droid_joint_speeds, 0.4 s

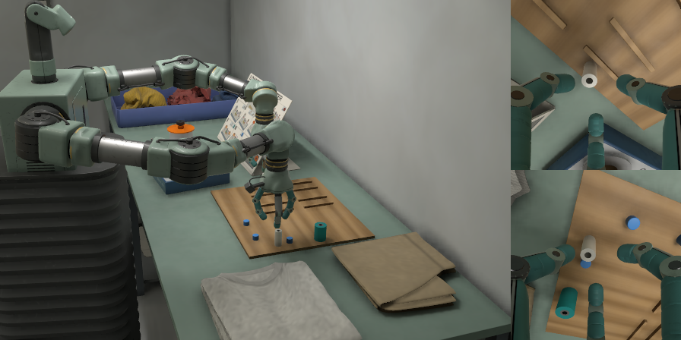R joints 84 19 -85 60 -132 109 95, 629 -148 93, -1 0 -100, 0 100 0, 50, tips 0 -33 146, 29 17 146, -29 17 147. L joints 94 24 -110 55 -104 92 -91, 643 233 92, -1 -1 -100, -4 -100 1, 49, tips 0 32 146, 29 -16 147, -28 -16 146. Torso joints 371. Base. Camera 419 -1600 866, 10 91 -40, 99 -10 0

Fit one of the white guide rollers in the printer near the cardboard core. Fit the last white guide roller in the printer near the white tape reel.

[-0.01, -0.01, 0.00, -0.06, 0.02, -0.03, -0.07, 0.64, 0.000, 0.000, 0.000, 0.000, 0.000, 0.000, 0.000, 0.000, 0.000, -0.03, -0.01, 0.01, -0.06, 0.00, -0.01, 0.15, 0.65, 0.000, 0.000, 0.000, 0.000, 0.000, 0.000, 0.000, 0.000, 0.000, 0.000, 0.000, 0.000, 0.000]
